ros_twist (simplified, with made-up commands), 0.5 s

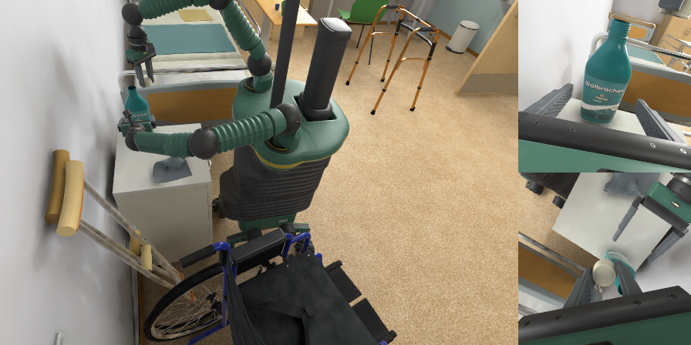R 542 -191 1011, -1 0 -100, 68 73 0, 39. L 602 -130 867, 6 -94 -34, -100 -6 0, 110. Base. Camera 420 992 1708, -23 -64 -73, -97 24 10

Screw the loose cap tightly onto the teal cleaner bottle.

right_twist: {linear: {x: 0.064, y: 0.006, z: 0.001}, angular: {x: 0.00, y: 0.00, z: 0.00}}
right_gripper: {position: 0.029}
left_twist: {linear: {x: 0.000, y: 0.000, z: 0.001}, angular: {x: 0.00, y: 0.00, z: 0.00}}
left_gripper: {position: 0.110}
cmd_vel: {linear: {x: 0.000, y: 0.000}, angular: {z: 0.000}}
